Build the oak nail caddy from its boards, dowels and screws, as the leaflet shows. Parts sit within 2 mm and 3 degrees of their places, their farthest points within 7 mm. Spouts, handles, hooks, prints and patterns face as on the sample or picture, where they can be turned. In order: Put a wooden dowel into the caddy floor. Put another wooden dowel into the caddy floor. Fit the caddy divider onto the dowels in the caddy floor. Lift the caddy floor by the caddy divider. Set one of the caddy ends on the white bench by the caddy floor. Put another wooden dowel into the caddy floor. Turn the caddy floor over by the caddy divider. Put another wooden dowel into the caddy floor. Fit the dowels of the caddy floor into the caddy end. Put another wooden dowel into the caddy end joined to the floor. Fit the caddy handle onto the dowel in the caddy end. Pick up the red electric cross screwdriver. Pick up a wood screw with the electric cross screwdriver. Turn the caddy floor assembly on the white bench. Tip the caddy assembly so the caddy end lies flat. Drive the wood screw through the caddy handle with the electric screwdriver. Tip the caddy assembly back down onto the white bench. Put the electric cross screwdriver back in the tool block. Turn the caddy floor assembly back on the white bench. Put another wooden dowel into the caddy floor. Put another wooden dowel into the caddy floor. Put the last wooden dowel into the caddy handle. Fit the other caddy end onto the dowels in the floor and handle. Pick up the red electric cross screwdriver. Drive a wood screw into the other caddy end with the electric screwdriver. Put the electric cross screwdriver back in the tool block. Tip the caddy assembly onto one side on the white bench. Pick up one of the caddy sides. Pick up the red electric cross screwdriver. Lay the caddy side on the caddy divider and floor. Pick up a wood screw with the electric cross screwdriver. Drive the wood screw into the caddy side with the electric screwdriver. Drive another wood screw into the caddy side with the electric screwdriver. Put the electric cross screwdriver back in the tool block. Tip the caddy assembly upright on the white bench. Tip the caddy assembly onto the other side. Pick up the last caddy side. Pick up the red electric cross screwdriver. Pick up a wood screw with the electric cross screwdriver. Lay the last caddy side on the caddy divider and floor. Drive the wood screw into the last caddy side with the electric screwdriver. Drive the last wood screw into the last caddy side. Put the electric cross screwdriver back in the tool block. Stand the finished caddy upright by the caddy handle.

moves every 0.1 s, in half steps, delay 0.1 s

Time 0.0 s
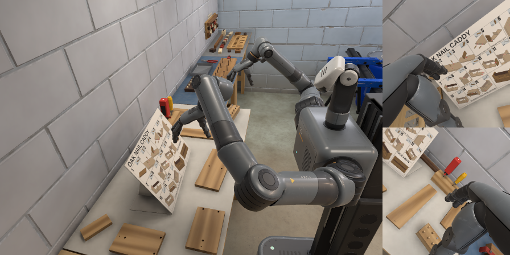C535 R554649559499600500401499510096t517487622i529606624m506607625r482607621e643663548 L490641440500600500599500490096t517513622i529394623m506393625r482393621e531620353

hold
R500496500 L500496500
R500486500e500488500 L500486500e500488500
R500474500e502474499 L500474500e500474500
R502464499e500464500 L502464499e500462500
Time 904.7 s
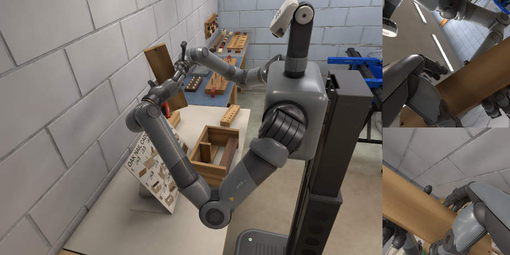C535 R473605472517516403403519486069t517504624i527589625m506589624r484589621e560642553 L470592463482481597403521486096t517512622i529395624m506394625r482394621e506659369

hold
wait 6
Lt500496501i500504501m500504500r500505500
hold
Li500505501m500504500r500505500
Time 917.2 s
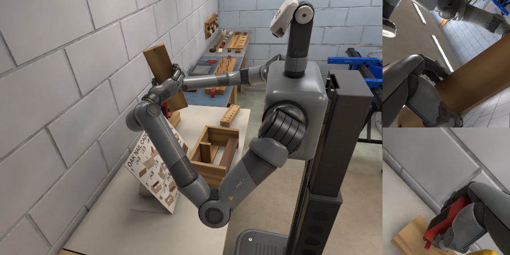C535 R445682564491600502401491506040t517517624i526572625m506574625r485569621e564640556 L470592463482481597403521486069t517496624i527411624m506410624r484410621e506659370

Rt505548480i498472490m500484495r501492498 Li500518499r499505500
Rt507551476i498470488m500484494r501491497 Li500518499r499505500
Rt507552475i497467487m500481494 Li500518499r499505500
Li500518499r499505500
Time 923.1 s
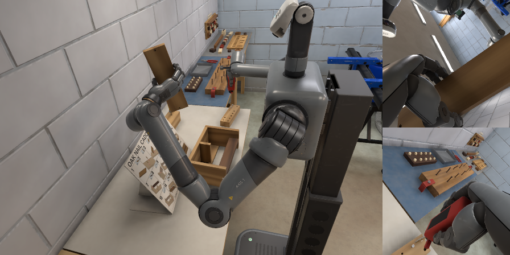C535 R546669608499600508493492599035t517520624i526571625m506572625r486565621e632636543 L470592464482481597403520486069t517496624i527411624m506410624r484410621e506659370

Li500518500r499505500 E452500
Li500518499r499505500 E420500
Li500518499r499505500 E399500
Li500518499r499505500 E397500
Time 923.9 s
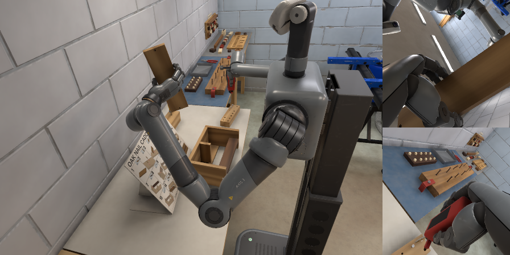C535 R546669608499600508493492599035t517520624i526571625m506572625r486565621e632636543 L470592464482481597403520486069t517496624i527411624m506410624r484410621e506659370

Li500518500r498505500
Rt506552474 Li500518500r498505500
Li500518499r498505500
Li500518499r498505500
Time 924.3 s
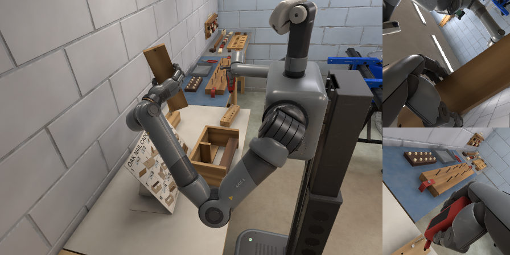C535 R546669608499600508493492599035t517520624i526571625m506572625r486565621e632636543 L470592464482481597403520486069t517496624i527410625m506410624r484410621e506659370

R501498498 Li500518499r498505500
R501500498498500499500 Li500518499r498505500
R501502498 Li500518499r498505500
R500504500498500499500 Li500518499r498505500
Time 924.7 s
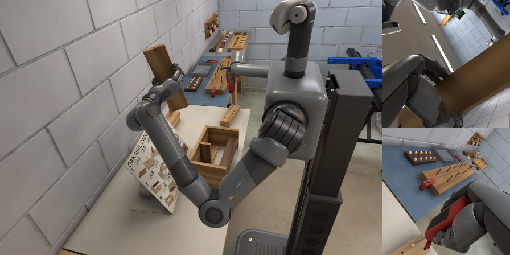C535 R546669608499600507493493600035t517520624i526571625m506572625r486565621e632636544 L470592464482481597403520486069t517496624i527411625m506410624r484410621e506659370

R500506500497500497500 Li500518500r498505500
R500506497 Li500518500r498505500
R500504497498498499500 Li500518499r498505500
R501500498 Li500518499r498505500
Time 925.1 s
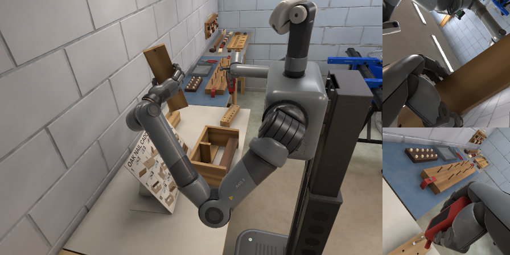C535 R546671608500600505492495600035t517520624i526571625m506572625r486565621e632636544 L470592464482481597403521486069t517496624i527410625m506410624r484410621e506659370

Li500518499r498505500
Li500518499r498505500
Li500518499r498505500
Li500518499r498505500
R500498500500502500500 Li500518500r498505500
R501500498 Li500518500r498505500
R501502498502502501500 Li500518499r498505500
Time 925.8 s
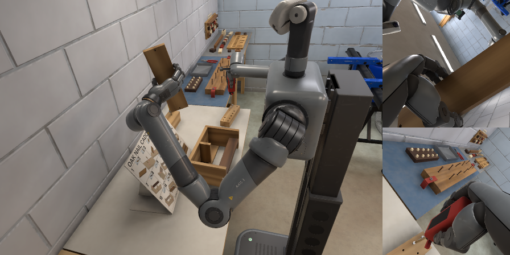C535 R546671608500600505493495600035t517520624i526571625m506572625r486565621e631636544 L470592464482481597403520486069t517496624i527411625m506410624r484410621e506659370

R501506498 Li500518499r498505500
R501508498 Li500518499r498505500
R501508498 Li500518499r498505500
R501508498 Li500518499r498505500
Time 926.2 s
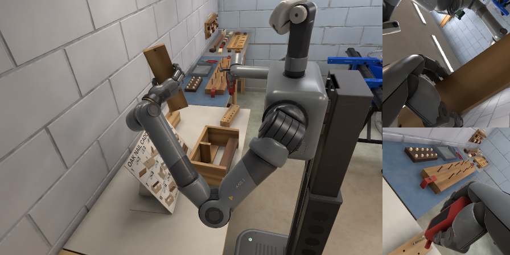C535 R546673608500600506493494600035t517520624i526571625m506572625r486565621e632637543 L470592464482481597403520486069t517496624i527411625m506410624r484410621e506659370

R500508500 Li500518499r498505500
R502506501 Li501518500r498505500
R502504501 Li501518500r498505500
R502498501 Li501518500r498505500
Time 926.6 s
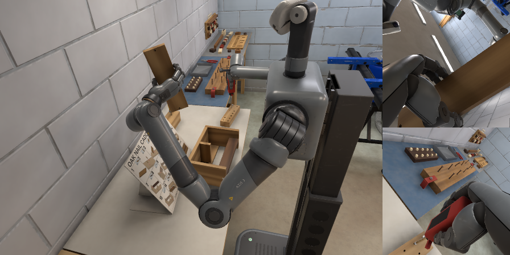C535 R546673608500600506493494600035t516520624i526571625m506572625r486565621e631637544 L470592463482481597403520486069t517496624i527410625m506410624r484410621e506659370

R500488500 Li501518499r498505500
R500474500 Li501518499r498505500
R501462498 Li501518499r498505500
R501456496e501486508 Li501518499r498505500
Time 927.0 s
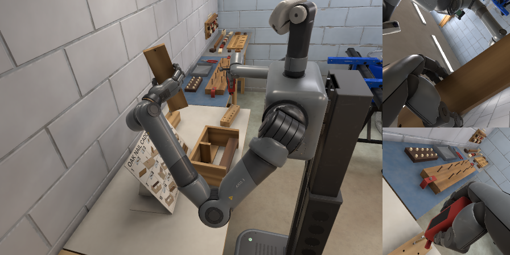C535 R546670608500600505493495600035t516520624i526571625m506572625r486566621e631637544 L470592464482481597403521486069t517496624i527411625m506410624r484410621e505659370

R500454497 Li501518499r498505500
R500462500 Li501518499r498505500
R500476500 Li501518500r498505500
R500488500 Li501518500r498505500
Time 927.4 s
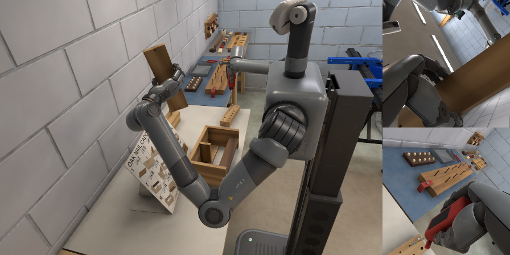C535 R546662608500600506493494600035t516520624i526571625m506572625r486566621e631635545 L470592464482481597403520486069t517496624i527411624m506410624r484410621e505659370

Li501518500r498505500
Li501518499r498505500
Li501518499r498505500
Li501518499r498505500 E503500
Li501518499r498505500 E521500
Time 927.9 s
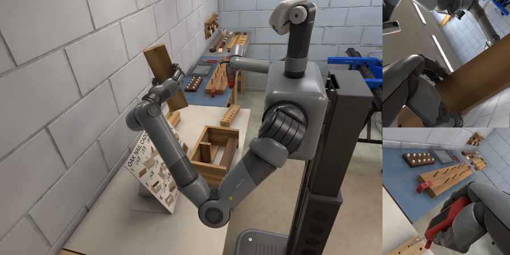C535 R546661608500600506493494600035t516520624i526571625m506572625r486566621e631635546 L470592464482481597403520486069t517496624i527411625m506410624r484410621e505659370

Li501518499r498505500 E551500
Li501518500r498505500 E583500
Li501518500r498505500 E603500
Li501518500r498505500 E603500
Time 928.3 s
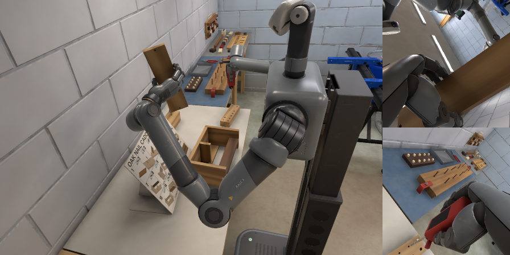C535 R546661608500600506493494600035t516520624i526571625m506572625r486566621e631635546 L470592464482481597403520486069t517496624i527410625m506410624r484410621e505659370

Li501518499r498505500 E582500
Li501518499r498505500 E549500
Li501518499r498505500
Rt508552474i497468487r500493498 Li501518499r498505500
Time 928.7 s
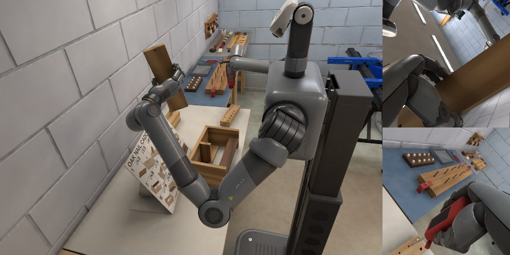C535 R546661608500600506493494600035t516520624i526571625m506572625r486566621e631635546 L470592464482481597403520486069t517496624i527411625m506410624r484410621e505659370

Li501518499r498505500
Li501518500r498505500
Li501518500r498505500
Li501518500r498505500
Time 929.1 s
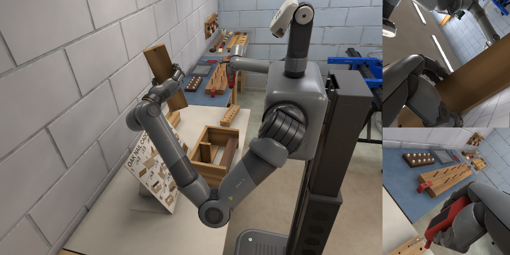C535 R546661608500600506493494600035t517520624i526571625m506572625r486565621e631635546 L470592464482481597403520486069t517496624i527411625m506410624r484410621e505659370

Li501518499r498505500 B498500498
Li501518499r498505500 B489500489
Li501518499r498505500 B474501474
R511494497 Li501518499r498505500 B460502457
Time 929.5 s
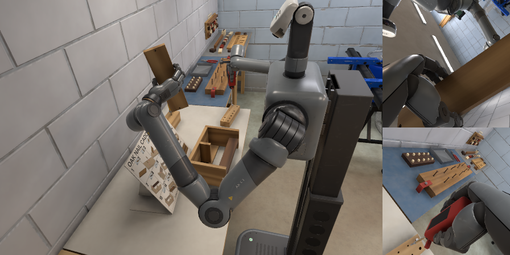C535 R548661608500600505494495600035t517520624i526571625m506572625r486565621e633635545 L471593464483481597403521487069t517496624i527411625m506410624r484410621e507659370

R522492497 L523490499t501467496i501518499r498505500 B451503447
R520494497 Li501518500r498505500 B446503445
L507496497500500500500i501518500r498505500 B447503448
Li501518500r498505500 B454502456
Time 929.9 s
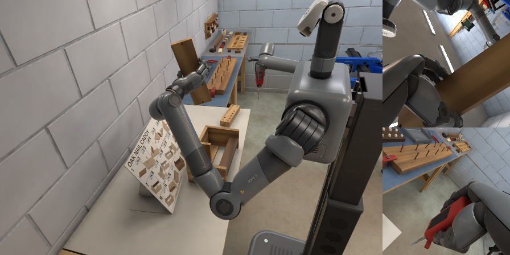C535 R603661604501600505512495599035t517520624i526571625m506572625r486565621e678635524 L502592476500481598402520504069t517496624i527410625m506410624r484410621e520659378

Li501518499r498505500 B467501469
L485504497i501518499r498505500 B482500484
R486500504 Li501518499r498505500
Li501518499r498505500
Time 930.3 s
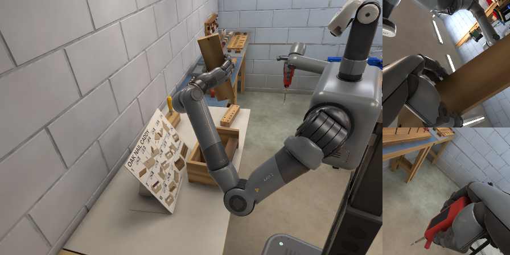C535 R628661597501600506520494598035t517520624i526571625m506572625r486565621e692635515 L517591478508481598403520512069t517496624i527411625m506410624r484410621e525659379

Li501518499r498505500
Li501518500r498505500
Li501518500r498505500
Li501518500r498505500
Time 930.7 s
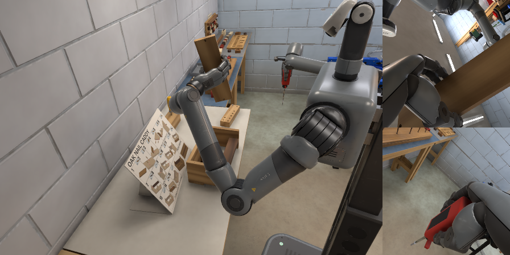C535 R626661598502600505519495598035t517520624i526571625m506572625r486565621e692635516 L515592479508481598403521512069t517496624i527410625m506410624r484410621e525659379

Li501518499r498505500
Li501518499r498505500
Li501518499r498505500
Lt502467496i501518499r498505500
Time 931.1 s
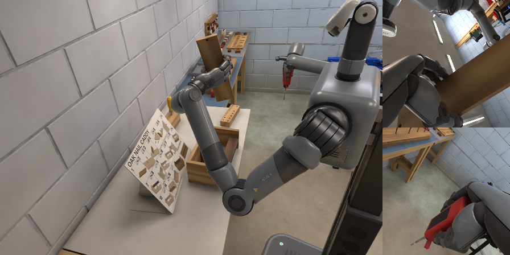C535 R626661598501600505520494598035t517520624i526571625m506572625r486565621e692635516 L515592479508481598403521512069t517496624i527411625m506410624r484410621e525659379

L502498496499500498500i501518499r498505500
L502502496496500498500i501518499r498505500
L499508498488498496500i501518500r498505500
L496514500481496493500i501518500r498505500
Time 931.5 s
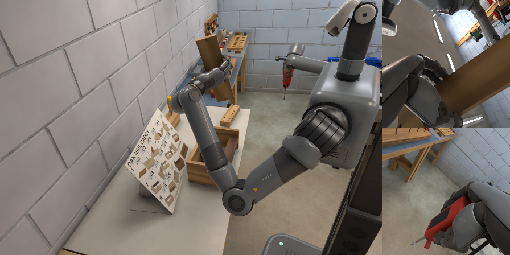C535 R627661598501600505520494598035t517520624i526571625m506572625r486565621e692635516 L516593479508484598403522512069t517496624i527411625m506410624r484410621e525659378

L496520500475494490500i501518500r498505500
L494524499471494487500i501518499r498505500
L494524499468494487500i501518499r498505500
L496524500467494485500i501518499r498505500
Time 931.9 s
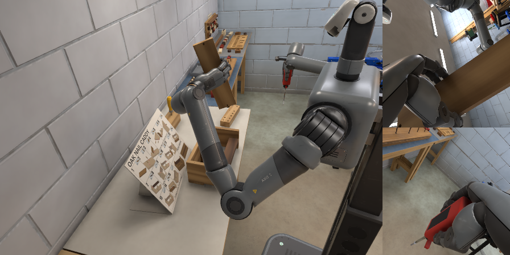C535 R626661598501600505520494598035t517520624i526571625m506572625r486565621e692635516 L514598479503503600405532502069t517496624i527411625m506410624r484410621e522655371

L494524501467492485500i501518499r498505500
L494524501469492484500i501518499r498505500e485468467
L496524500469490484500i501518499r498505500
L496524500470490486500i501518500r497505500
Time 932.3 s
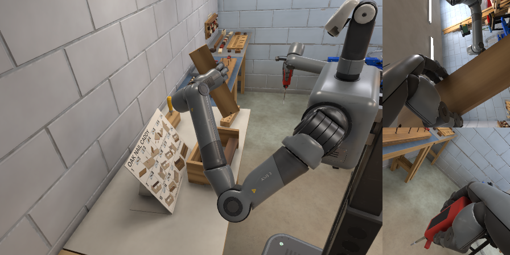C535 R626661598501600505520494598035t517520624i526571625m506572625r486565621e692635516 L513604480500524597409541490069t517496624i527411625m506410624r484410621e520650366

L494524501472488485500i501518500r497505500
L494524501471488483500i501518500r497505500
L494524501471488483500i501518499r497505500
L495526503472486485500i501518499r497505500
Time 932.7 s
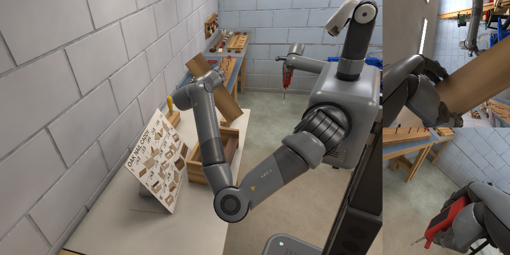C535 R626661598501600505520494598035t517520624i526571625m506572625r486565621e692634516 L511610480496546589416547472069t517496624i527411625m506410624r484410621e517644361

L495526503472484485500i501518499r497505500
L495524503472484485500i501518499r497505500
L495524503473484483500i501518499r497505501
L495526503473482483500i501518499r497505501
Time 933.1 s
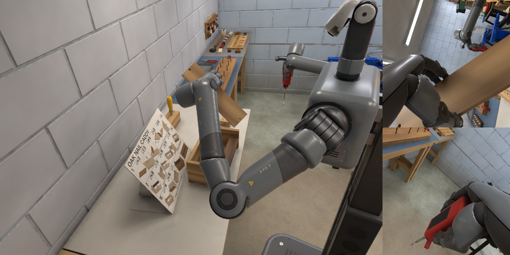C535 R626661598501600505520494598035t517520624i526571625m506572625r486565621e692634516 L510618481493567574428548450069t517496624i527411625m506410624r484410621e513635358

L493526504473482483500i501518499r497505500e488464491
L493526504475480482500i501518499r497504500
L492526502476478484500i501518499r497504500
L495526503476478484500i501518499r497505500
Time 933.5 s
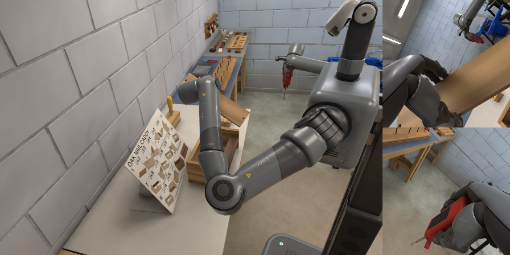C535 R626661598501600505520494598035t517520624i526571625m506572625r486565621e692635516 L508625481493581558443545431069t517496624i527411625m506410624r484410621e511628357

L495526503476478484500i501518499r497505500
L493526504477478486500i501518499r497505500
L493528504477476486500t503467496i501518500r497505500
L493528504480474486500i501518500r497505500
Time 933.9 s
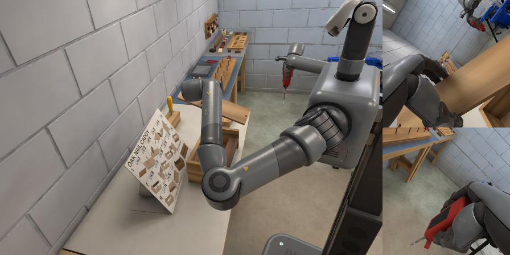C535 R626661598501600505520494598035t517520624i526571625m506572625r486565621e692635516 L507631482495591542461536415069t517496624i527411625m506410624r484410621e509624359

L493528504480472486500i501518499r497505500
L495528503481472488500i501518499r497505500
L493530504483472487500i501518499r497505500
L493528504483472487500t502467496i501518499r497505500
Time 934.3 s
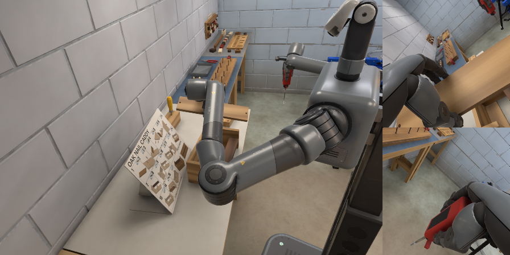C535 R626661598501600505520494598035t517520624i526571625m506572625r486565621e692635516 L505637483497596528481527406069t517496624i527411625m506410624r484410621e508623361

L493530504484470489500i501518499r497505500
L493530504485470491500i501518499r497505500
L493530504485468491500i501518499r497505500
L493530504488468491500i501518499r497505501
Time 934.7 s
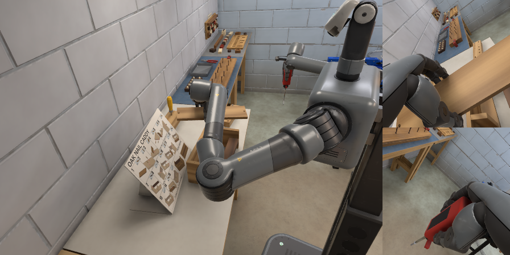C535 R626661598501600505520494598035t517520624i526571625m506572625r486565621e692635516 L503645484501599514508514401069t517496624i527411625m506410624r484410621e507624366

L492530502489468493500i501518499r497505501
L494530501489466493500i501518499r497505500
L492530502490466495500i501518500r497504500
L493530504492466495500i501518500r497504500
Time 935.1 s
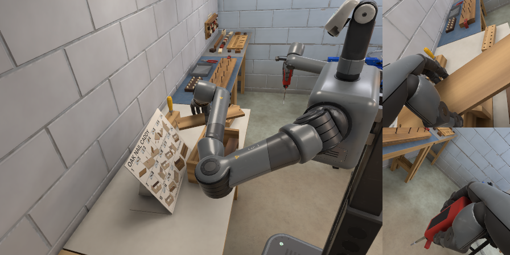C535 R626661598501600505520494598035t517520624i526571625m506572625r486565621e692635516 L502652484504600506530505405069t517496624i527411625m506410624r484410621e506626369

L494532501492466495500i501518499r497504500
L494532501493466497500i501518499r497505500
L492530502496464498500i501518499r497505500
L494532501497464499500i501518499r497505500e503514520
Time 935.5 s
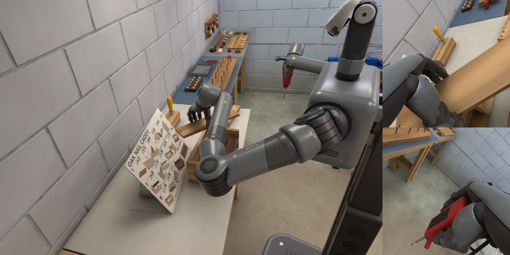C535 R626661598501600505520494598035t517520624i526571625m506572625r486565621e692635516 L500660485506600502557498418069t517496624i527411625m506410624r484410621e507630375

L494532501498464501500i501518499r497505500e503514520
L494530501499464503500i501518499r497505500
L494532501501464502500i501518499r497505500
L494532501502466503500i501518499r497505500
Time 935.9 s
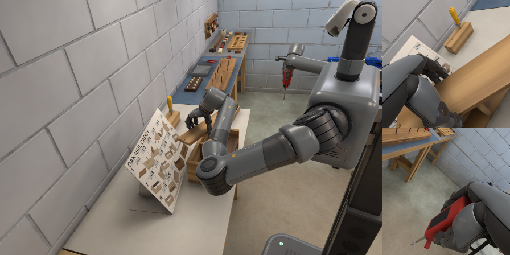C535 R626661598501600505520494598035t517520624i526571625m506572625r486565621e692635516 L499666486506600502575497434069t517496624i527411625m506410624r484410621e507633378

L496532500503466505500i501518499r497505500
L496532500503468505500i501518500r497505500
L496534500505472504500i501518500r497505501
L496538500504480502500i501518499r497505501
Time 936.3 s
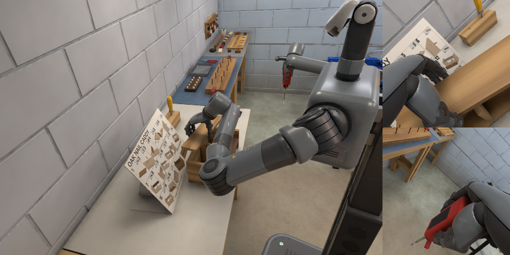C535 R626661598501600505520494598035t517520624i526571625m506572625r486565621e692635516 L497675486501600505591501458069t517496624i527410625m506410624r484410621e510640383

L498540501501488502500i501518499r497505500
L500538500i501518499r497504500e505510504
L500528500i502518499r497504500e502504499
L499518498i502518499r497504500
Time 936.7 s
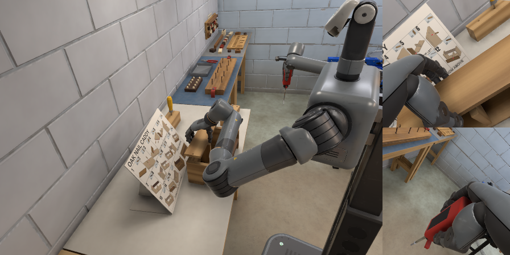C535 R626661598501600505520494598035t517520624i526571625m506572625r486565621e692635516 L497684487500600506594502465069t517496624i527411625m506410624r484410621e512643384

L501508497i502518499r497505500
L501502497i502518500r497505500
Li502518500r497505500
Li502518499r497505500
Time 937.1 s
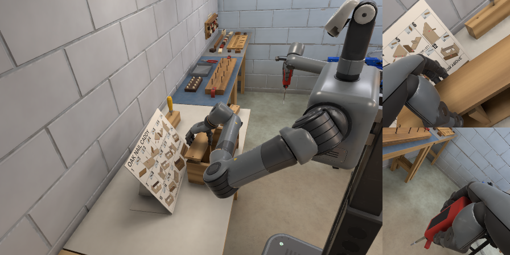C535 R626661598501600505520494598035t517520624i526571625m506572625r486565621e692635516 L496685487500600506594503465069t517496624i527410625m506410624r484410621e512643384

Li502518499r497505500
L501500497502498499500i502518499r497505500
L502502496i502518499r497505500
L503506493502500499500i502518499r497505500
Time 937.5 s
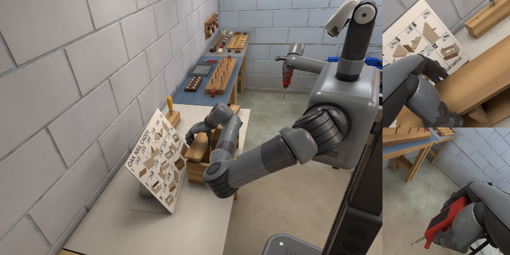C535 R626661598501600505520494598035t517520624i526571625m506572625r486565621e692635516 L497686487500600507594502466069t517496624i527411625m506410624r484410621e512644383

L505510492503500498500i502518499r497505500
L505512492i502518500r497505501
L504510495i502518500r497505501
L502508496502500499500i502518500r497505500
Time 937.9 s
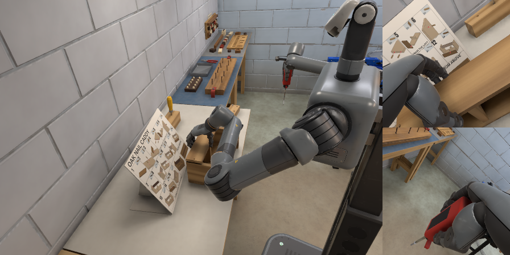C535 R626661598501600505520494598035t517520624i526571625m506572625r486565621e692635516 L497688486501600508594502466069t517496624i527411625m506410624r484410621e513645382

L501506497i502518499r497504500
L499502498i502518499r497504500
Li502518499r497505500
Li502518499r497505500
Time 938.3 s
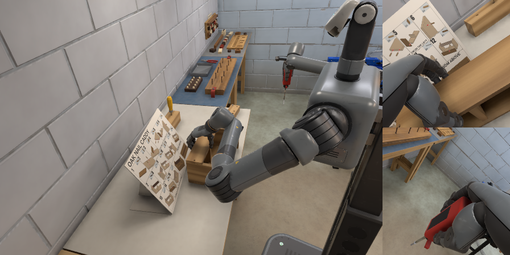C535 R627661598501600505520494598035t517520624i526571625m506572625r486565621e692635516 L498689485501600509594502466069t517496624i527411625m506410624r484410621e513645381

Li502518499r497505500
Li502518499r497505500
R495496496 Li502518500r497505500
R488494491500496500500 Lt501467496i502518500r497505500
R471488480500492500500 Li502518500r497505500
R452484468500488500500 Li502518499r497505500
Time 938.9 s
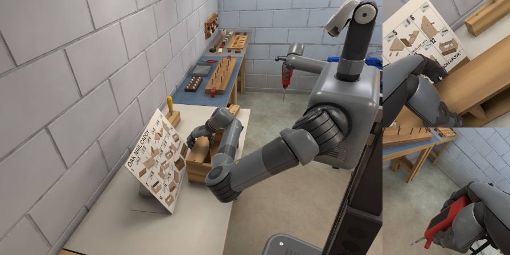C535 R625661596501600505518495598035t517520624i526571625m506572625r486565621e692635516 L498689485501600509594502466069t517496624i527410625m506410624r484410621e513645381

R437480459500484500500 Li502518499r497505500
R426476452500480500500e487486524 Li502518499r497505501
R419476449500478500500e483482529 Lt502467496i502518499r497505501
R418476447500478500500e477480535 Li502518499r497505500
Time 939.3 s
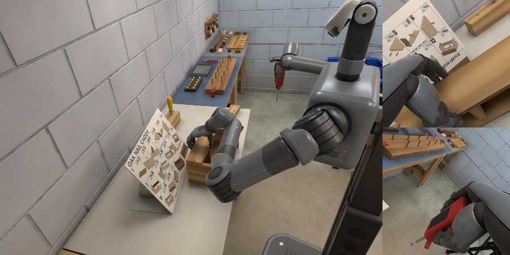C535 R610657587501600506505494600035t517520624i526571625m506572625r486565621e690633520 L498689485501600509594502466069t516496624i527411625m506410624r484410621e513645381

R420476446500478500500 Li502518500r496504500
R421476448500478500500 Li502518500r496504500
R419476449498480501500 Li502518500r497505500
R418476447498480501500 Li502518499r497505500
